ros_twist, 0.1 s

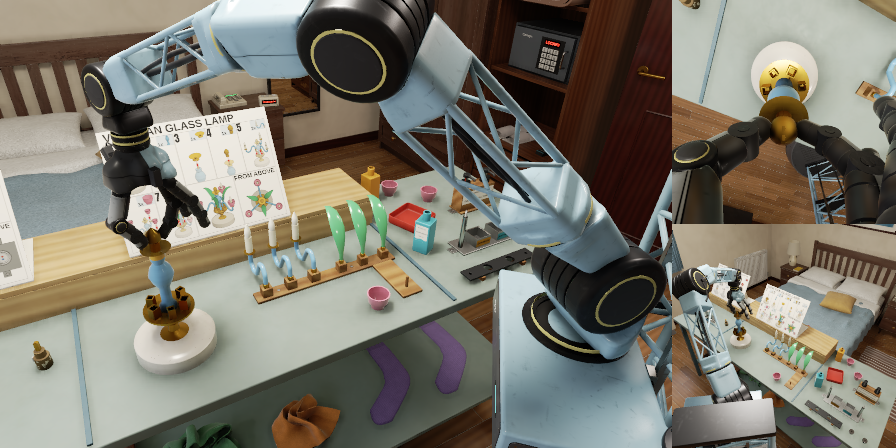R 814 11 1144, 0 1 -100, -42 -91 -1, 22, tips 0 -24 176, 30 95 176, 0 21 178, -30 95 176. Base. Camera 283 652 1651, 22 -81 -54, -96 -27 1

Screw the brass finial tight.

twist: {linear: {x: 0.000, y: 0.000, z: 0.000}, angular: {x: 0.01, y: 0.00, z: -1.69}}
gripper: {position: 0.007}
thumb: {thumb_x: 0.000, thumb_y: 0.000, thumb_z: 0.000}
index: {index_x: 0.000, index_y: 0.000, index_z: 0.000}
middle: {middle_x: 0.000, middle_y: 0.000, middle_z: 0.000}
ring: {ring_x: 0.000, ring_y: 0.000, ring_z: 0.000}
cmd_vel: {linear: {x: 0.000, y: 0.000}, angular: {z: 0.00}}
